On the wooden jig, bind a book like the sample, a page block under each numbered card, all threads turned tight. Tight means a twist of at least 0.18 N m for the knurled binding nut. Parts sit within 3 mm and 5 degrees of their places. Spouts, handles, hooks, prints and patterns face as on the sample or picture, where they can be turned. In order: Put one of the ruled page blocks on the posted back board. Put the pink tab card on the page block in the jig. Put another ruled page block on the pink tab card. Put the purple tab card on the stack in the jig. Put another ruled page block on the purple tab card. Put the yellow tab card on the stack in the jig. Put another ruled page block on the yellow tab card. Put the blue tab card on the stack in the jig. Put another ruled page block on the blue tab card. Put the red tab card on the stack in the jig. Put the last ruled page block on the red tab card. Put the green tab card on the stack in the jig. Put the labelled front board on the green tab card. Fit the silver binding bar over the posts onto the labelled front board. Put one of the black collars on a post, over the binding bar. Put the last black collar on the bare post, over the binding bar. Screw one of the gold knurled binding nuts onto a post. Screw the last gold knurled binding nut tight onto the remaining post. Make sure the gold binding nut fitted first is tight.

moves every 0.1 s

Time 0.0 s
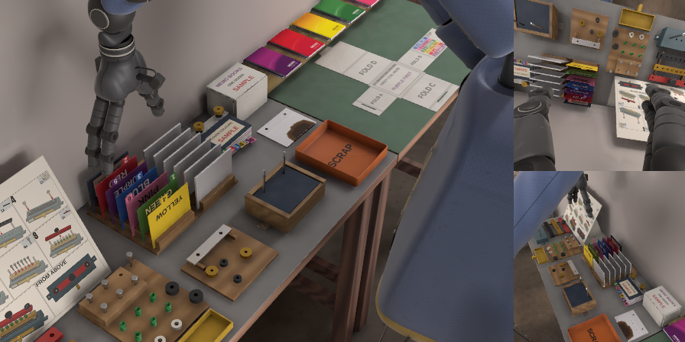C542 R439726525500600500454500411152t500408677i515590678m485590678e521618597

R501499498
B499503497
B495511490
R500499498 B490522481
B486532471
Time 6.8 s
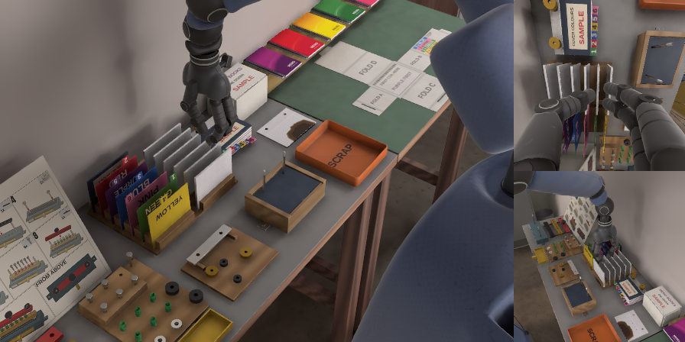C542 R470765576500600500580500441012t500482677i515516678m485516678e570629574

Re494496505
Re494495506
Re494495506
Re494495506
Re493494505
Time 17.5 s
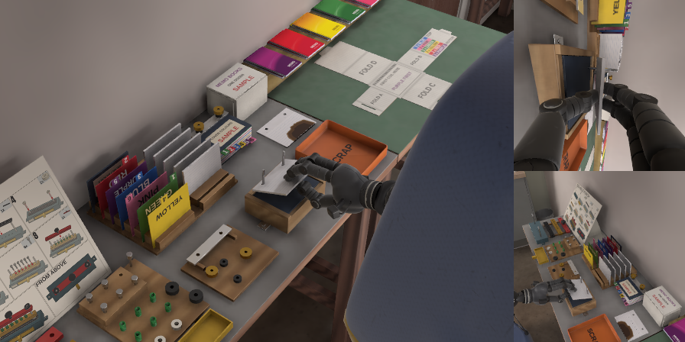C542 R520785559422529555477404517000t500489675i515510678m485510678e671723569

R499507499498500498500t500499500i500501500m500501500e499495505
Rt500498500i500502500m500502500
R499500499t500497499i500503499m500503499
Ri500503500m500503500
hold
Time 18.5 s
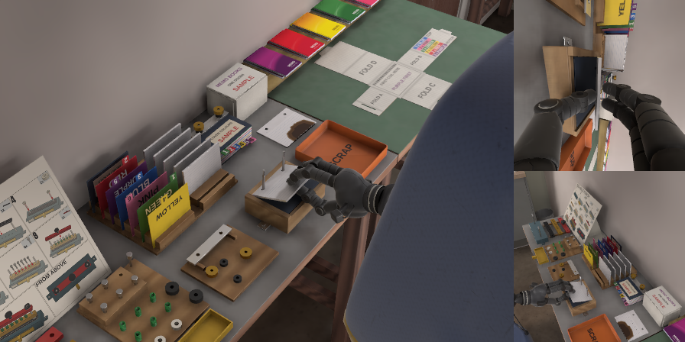C542 R522787557422531555475405519008t500484675i515515678m485515678e672723569

R519501485
R519500484501499500500t500501500
R516496487502497499500e513491499
R511489491504494498500t500500501i500501500m500501500
R506478496507488495500t500499501i500502500
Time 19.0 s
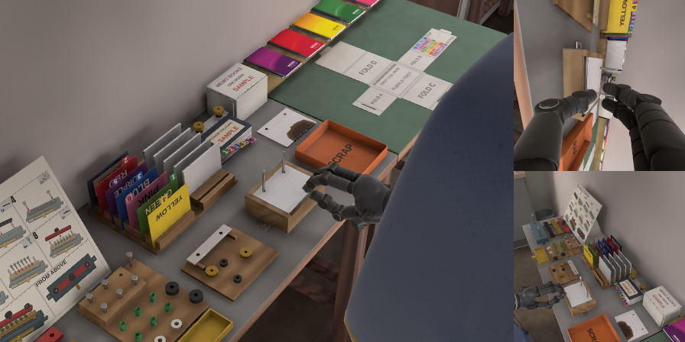C542 R530785551420531551472405513008t500484676i515515678m485515678e679720567

R502469499510482492500t500498501m500501500
R495464501513477491500m500501500e536441513
R490465500515474490500e540446504
R484469500515473489500e535455500
R476475500515472488500e519464504
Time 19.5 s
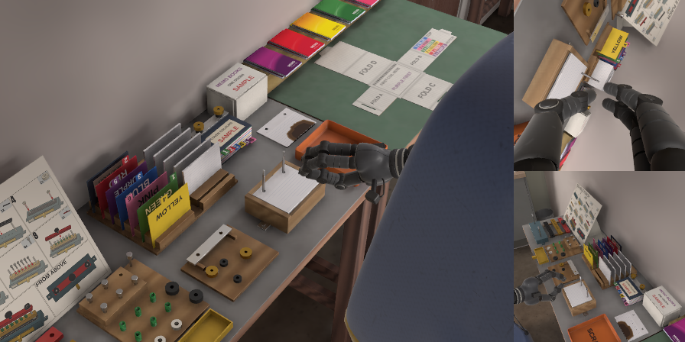C542 R525769551410536525458412476011t500483676i515516678m485516678e694697571

R470482500515472488500
R465487501515472488500
R460492501515472488500
R456495501516471488500
R453496500517470487500
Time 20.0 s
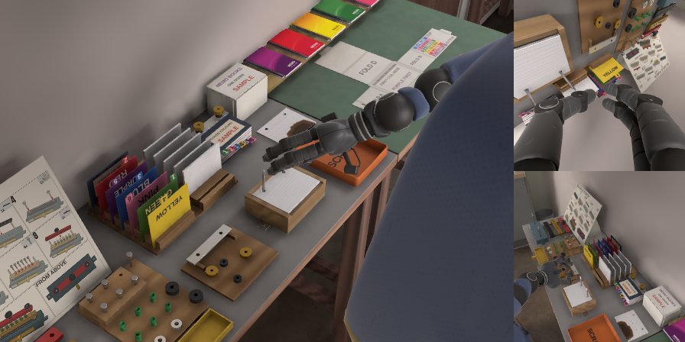C542 R506765550414551493466434433011t500483676i515516678m485516678e683687582

R451496500517470486500
R450496499517470486500e423486531
R452496499517471486500e420485527
R454496498516473487500e416480523
R456496498516474488500e413473519
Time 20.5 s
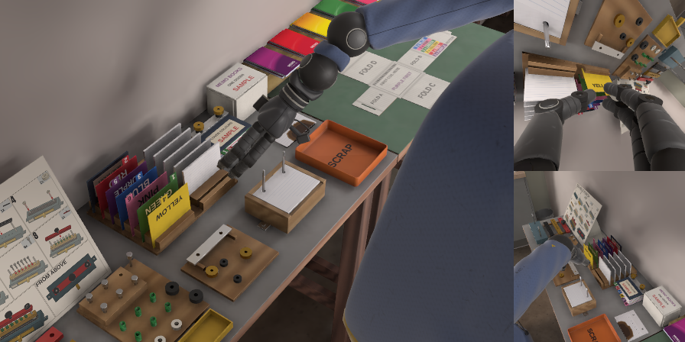C542 R482765549437573473496463407011t500483676i515516678m485516678e644680596

R457497498515475488500
R458497498515476489500
R459496497515477489500
R461497497514477489500
R461497497514478489500
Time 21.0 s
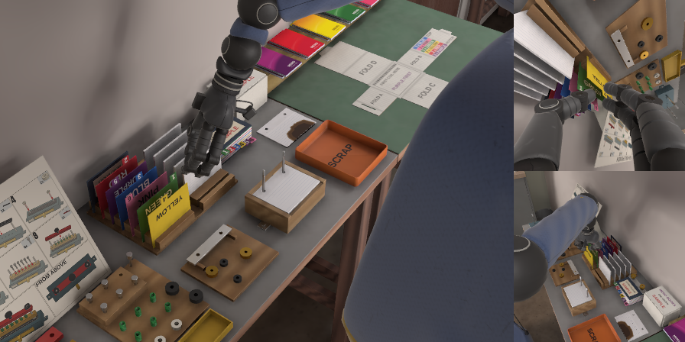C542 R462765549464589472533484407011t500483676i515516678m485516678e600664598

R461497497514478490500e414464483
R463497496514478490500
R465498496514478490500
R467500496515478490500
R469502496515478491500
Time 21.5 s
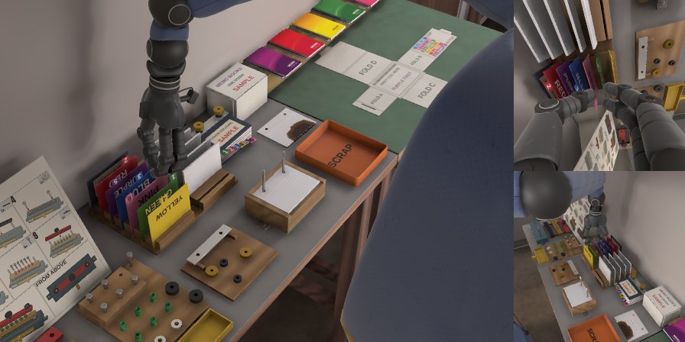C542 R444765548488598486566497425011t500483676i515516678m485516678e558647586

R475506496513479491500
R482510496512482492500
R491513497509487495500
R497513498505493497500
R501511500
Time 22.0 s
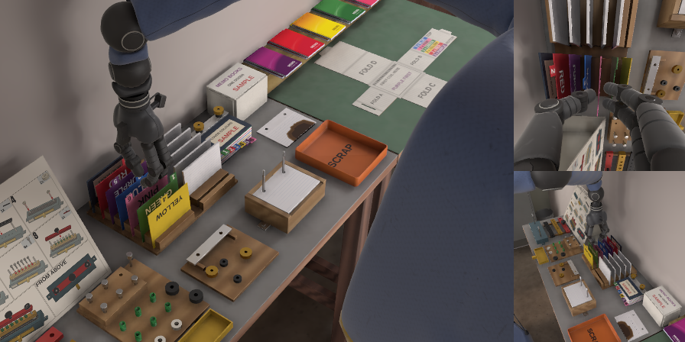C542 R438771547500600499582499442011t500483676i515516678m485516678e536642571

R500506499
R500502498
hold
hold
hold
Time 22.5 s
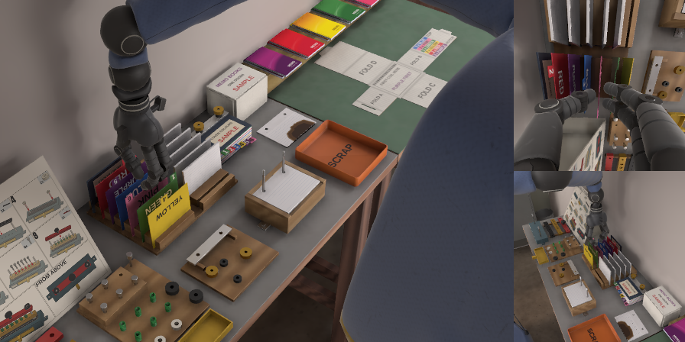C542 R438772547500600499582499442011t500483676i515516678m485516678e535644570

hold
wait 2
R500503499
R500507500
R501514499
R501519499
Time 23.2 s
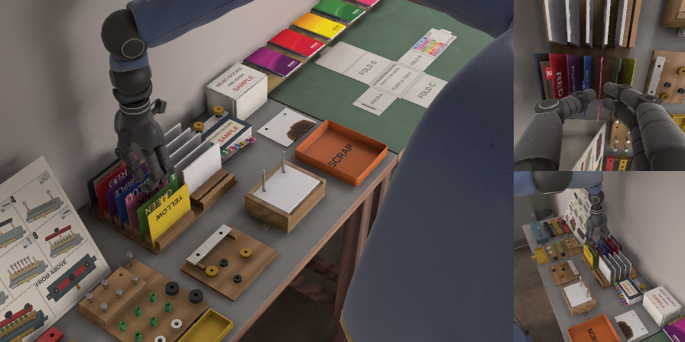C542 R438775547500600499582499442011t500483676i515516678m485516678e535646570

R501523498
R501521498501500501500t500503500i500496500m500496500
R502516497t500504500i500495500m500495500e497511498
R502509497t500504500i500495500m500495500e497506498
R501503498t500504500i500495500m500495500
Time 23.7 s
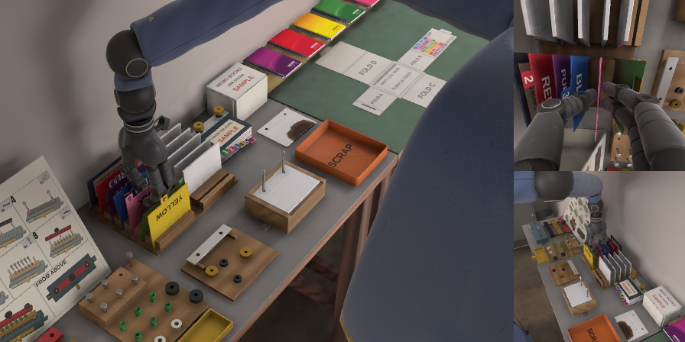C542 R439785547500600500582500442003t500486676i515512678m485512678e534651569

Rt500504500i500495500m500495500
Rt500504500
Rt500509496i500493497m500493497
Rt500519489i500485492m500485492
Rt500527483i500479488m500478488
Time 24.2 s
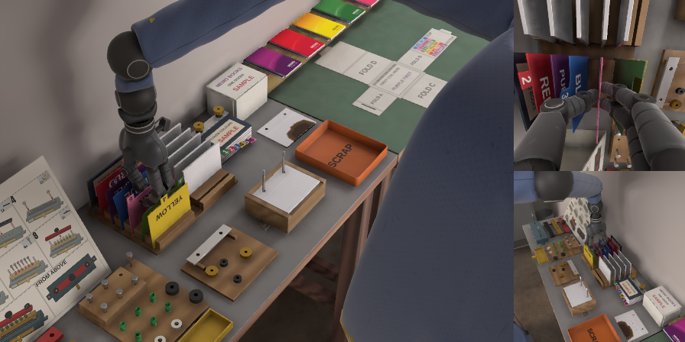C542 R439786547500600500582500442000t500490676i515509678m485509678e534652570

R500498498t500526485m500479489
R500492498i500479489m500479489
R500485499i500479490
R499472499
R500461499
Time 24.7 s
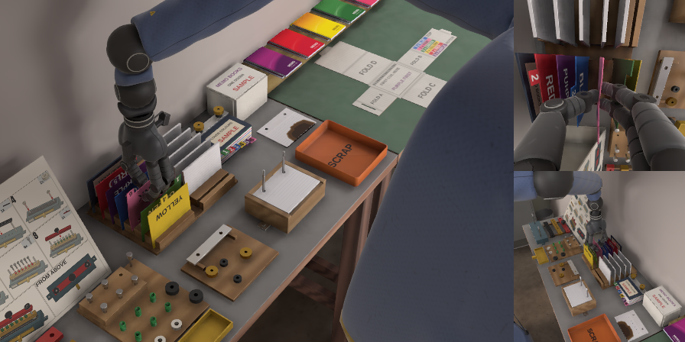C542 R439780547499600500582500442000t500490675i515508677m485508677e535648570

R500451499499501500500
R501448499498502501500
R505455500495507503500
R511466501492513505500e533491522
R521481504489518507500e548501530
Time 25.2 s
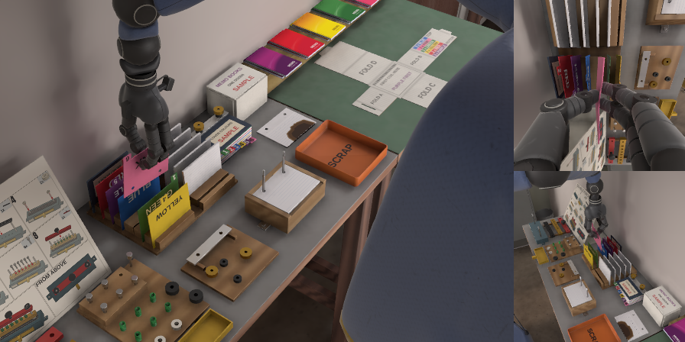C542 R441757547495600494575500434000t500490675i515508677m485508677e546637578

R527491504487521509500e564513537
R531498504485522510500e573527538
R532499504484523510500
R533500504485523510500
R533503503485523510500
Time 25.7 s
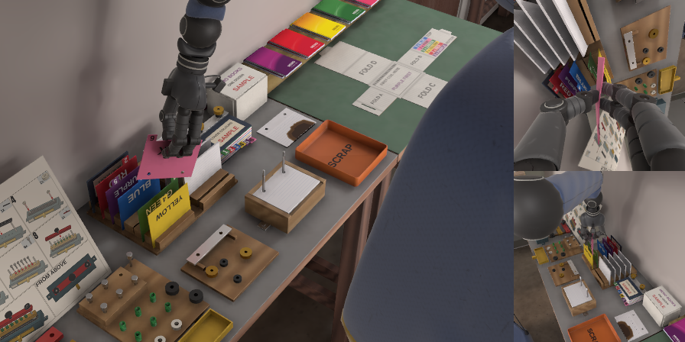C542 R456755550472593477545491411000t500490675i515508677m485508677e581648595

R533501503485523511500
R534501503485524511500
R534502503484524511500e586539504
R535502503484525512500e588537498
R537502503483526513500
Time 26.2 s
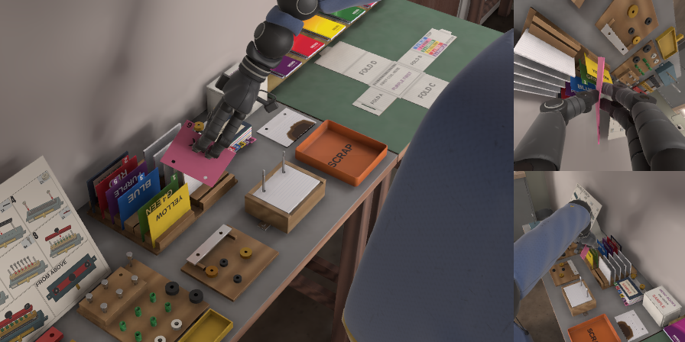C542 R472755552444578472508471405000t500490675i515508677m485508677e624666600

R538502502483526513500
R540502502482527513500
R540502502482529514500
R541502502482530514500e580528469
R541503502482529514500e572522468
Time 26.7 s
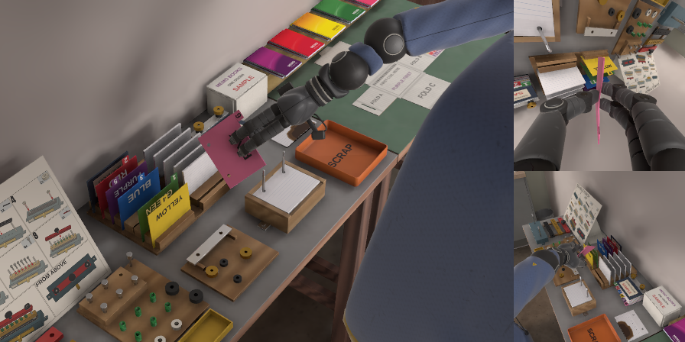C542 R492755555418556486474441423000t500490675i515508677m485508677e667683590

R539503502482529514500e563521467
R538505501482529514500e553522467
R536506501483528514500e542523469
R534508501484528513500e532525472
R530511500484528513500e520531474
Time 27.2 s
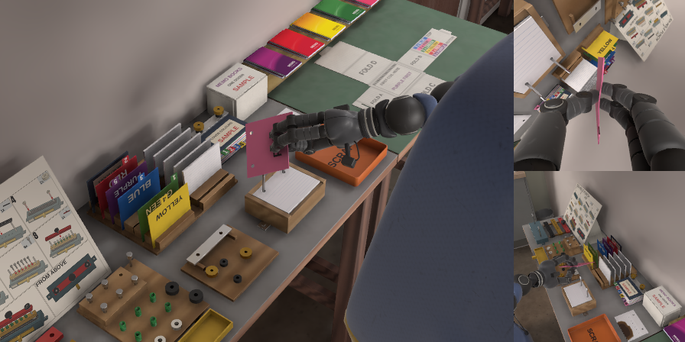C542 R511757557408536515461415464000t500490675i515508677m485508677e691693575

R524514499484529513500
R519516498484529513500
R512518497485527513500
R506520496486525511500
R501519497490519508500
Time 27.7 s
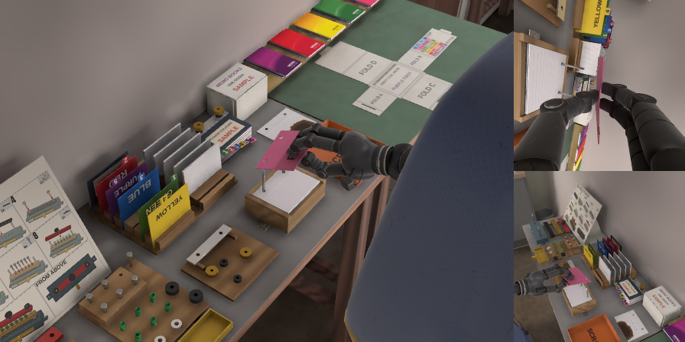C542 R520764558416526548474404507000t500490675i515508677m485508677e689717563

R500517497494513505500e483535485
R499512497
R499507497499503501500
hold
R500501498
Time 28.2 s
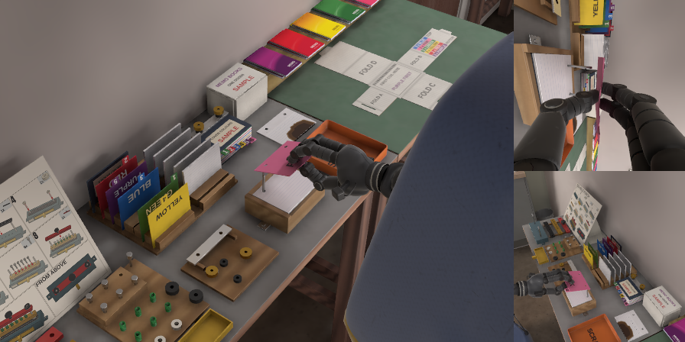C542 R521770558421526556480403516000t500490675i515508677m485508677e684727558

hold
hold
hold
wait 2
R498500499
R498502500501500499500
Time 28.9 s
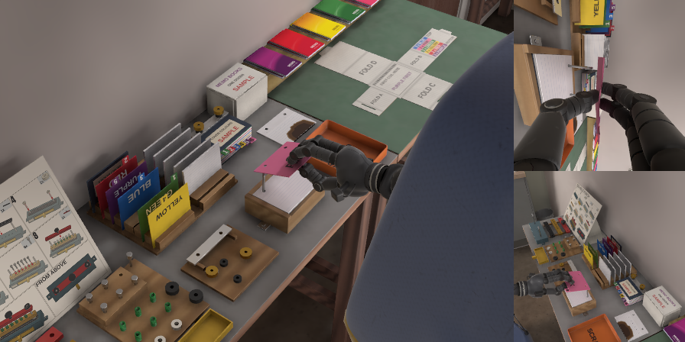C542 R520770558421526556479403516000t500490675i515508677m485508677e684728558

R498504500
R498505500
R499506499
R500507499
R500508499
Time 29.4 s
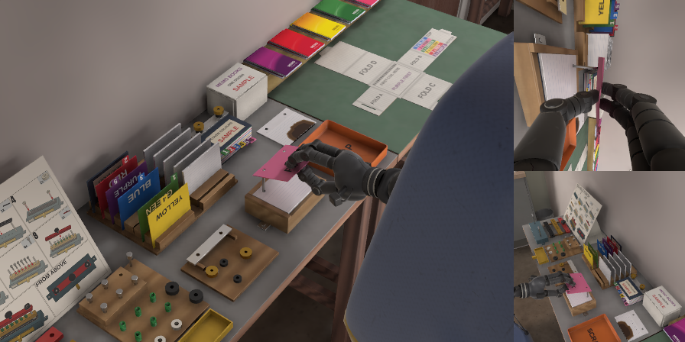C542 R520774559421526556479403515000t500490675i515508677m485508677e683729558

R499507499
hold
R500500498
hold
hold
R500501499
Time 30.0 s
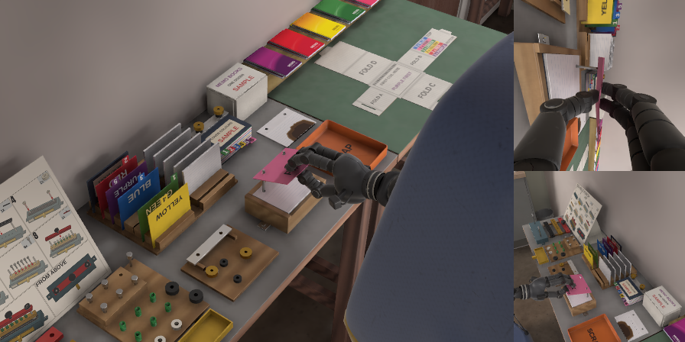C542 R520776559421526556479403515000t500490675i515508677m485508677e683730557

R499504499
R499509499499500499500
R499513499499500498500
R500515499499500497500
R499514498499499497500t500519490i500484492m500483492e499497503
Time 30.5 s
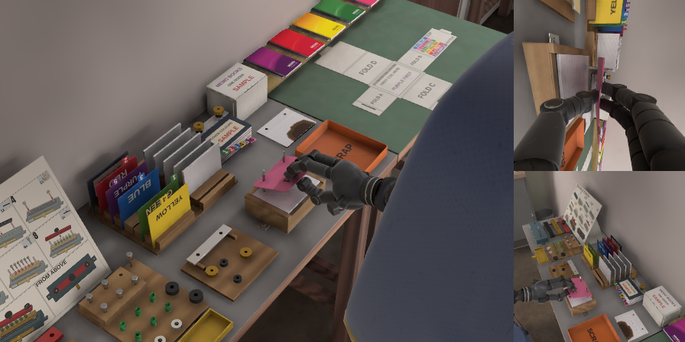C542 R519782559422529556476404516000t500490675i515508677m485508677e682731557

R499511498t500507497i500494498m500494498e499496504
R500506499499500499500t500499500i500501500m500501500
R500502499t500498500i500502500m500502500
Rt500497500i500503500m500503500
Rt500497500i500504500m500504500
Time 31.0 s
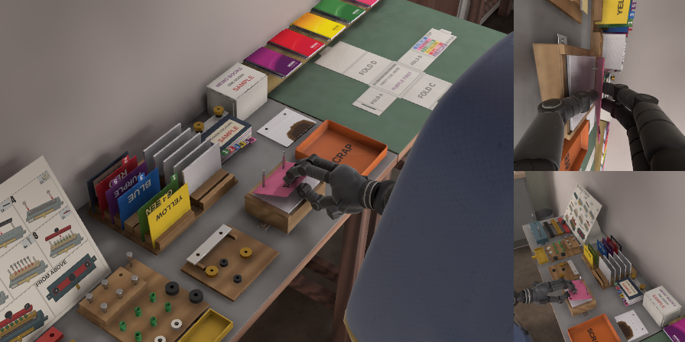C542 R519785559422531555475405517002t500487676i515511678m485511678e682731557

Rt500495500i500505500m500505500
hold
Ri500503500m500503500
Rt500499501
hold
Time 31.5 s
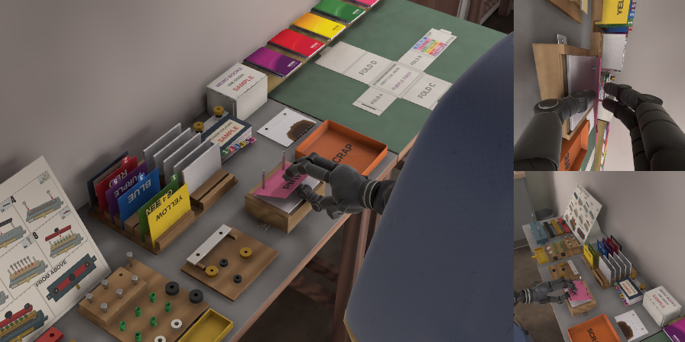C542 R519785559422531555475405517011t500482676i515516678m485516678e682731557

R502499497t500499501
R505500495
R510501491
R515501488
R518501485
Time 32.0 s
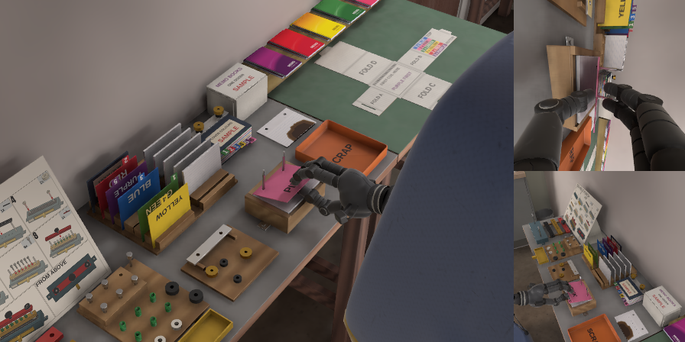C542 R524786556422531555475405517012t500482677i515516678m485516678e685730556

R519500484
R516496487502498499500
R512490490503494498500e515480507
R506480496507488495500e518463518
R502470500511482492500e523447524
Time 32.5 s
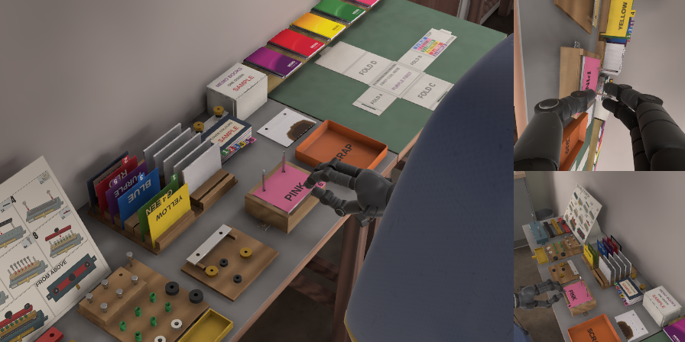C542 R531781551418531548468405507012t500482677i515516678m485516678e692723557

R497466502513477490500e525436526
R493466503514474489500
R489469505515473489500
R484476507515472489500
R480483509515472489500
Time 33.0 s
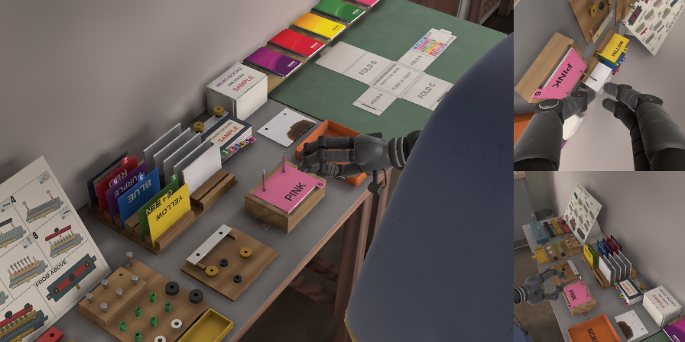C542 R525767553409538519458416466012t500482677i515516678m485516678e700696568

R476488510515472488500
R473493512515472487500
R469495512515471487500
R467496513516471487500
R466496513517470486500
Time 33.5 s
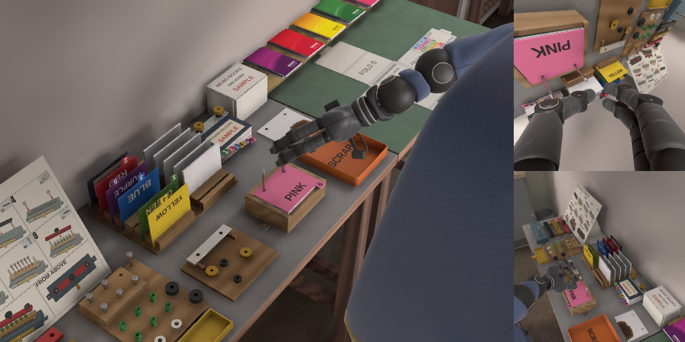C542 R510765558417555489470440426012t500482677i515516678m485516678e687685580

R465496513518469486500e439488532
R463496513518469485500e431493530
R462496513519468485500e419487530
R461495512519468485500
R462495511519469485500
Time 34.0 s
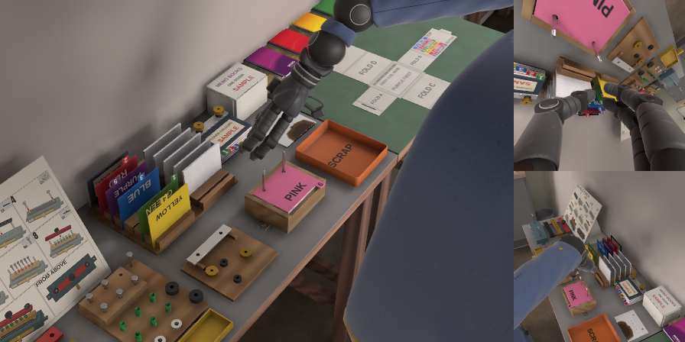C542 R492765565445579472509472404012t500482677i515516678m485516678e650678595

R464496510518471486500
R465495510518472486500
R466496509518472486500
R466496508517472487500e406462498
R468498508518472487500e407461492
